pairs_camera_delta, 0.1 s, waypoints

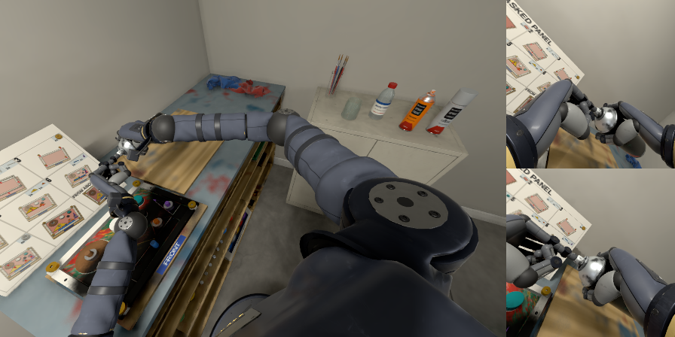R -401 -65 620, -42 44 79, -83 -54 -13, 32, tips 12 24 122, 19 75 124, 4 65 124, -12 70 121, -28 102 103. L -412 -32 559, 1 -81 59, 97 15 20, 0, tips 21 -44 81, 17 -50 125, 6 -43 75, -10 -40 66, -22 -39 60. Base. Head -40 49. Camera 1497, 0 -66 -75

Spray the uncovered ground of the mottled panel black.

R: position x=-15 y=+31 z=-33 rotation rx=+0.7 ry=-1.2 rz=-0.6 grip=-15 thumb thumb_x=+5 thumb_y=+26 thumb_z=-7 index index_x=+2 index_y=-15 index_z=-2 middle middle_x=+1 middle_y=-4 middle_z=-2 ring ring_x=+0 ring_y=-3 ring_z=-1 little little_x=+0 little_y=+0 little_z=+0 | L: position x=-10 y=+19 z=-16 rotation rx=+0.0 ry=+0.3 rz=+0.4 thumb thumb_x=+1 thumb_y=+0 thumb_z=+0 index index_x=-1 index_y=-5 index_z=+1 middle middle_x=+0 middle_y=+0 middle_z=+0 ring ring_x=+0 ring_y=+0 ring_z=+0 little little_x=+0 little_y=+1 little_z=+1 | base forward=+0 left=+0 turn_left=+0.0 | head pan=-0.1 tilt=+0.0
